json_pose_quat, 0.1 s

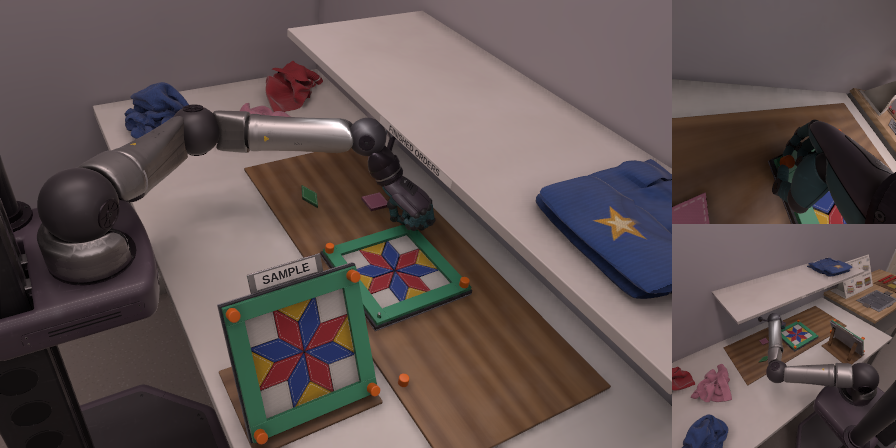R 695 -19 23, 0 0 -100, 65 -76 0, 4, tips 17 33 105, 18 59 107, 6 45 63, -10 43 56, -22 42 51. Base. Camera 52 -810 851, 39 67 -64, 89 -45 7
{"arm": {"position": [0.695, -0.019, 0.023], "rotation": [0.001, 0.939, 0.343, 0.001], "gripper": 0.004, "thumb": [0.017, 0.033, 0.105], "index": [0.018, 0.059, 0.107], "middle": [0.006, 0.045, 0.063], "ring": [-0.010, 0.043, 0.056], "little": [-0.022, 0.042, 0.051]}, "base": [0.000, 0.000, 0.000]}

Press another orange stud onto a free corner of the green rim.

{"arm": {"position": [0.694, -0.019, 0.022], "rotation": [-0.001, 0.939, 0.343, -0.001], "gripper": 0.000, "thumb": [0.019, 0.045, 0.100], "index": [0.021, 0.047, 0.101], "ring": [-0.010, 0.042, 0.056], "little": [-0.021, 0.041, 0.051]}}
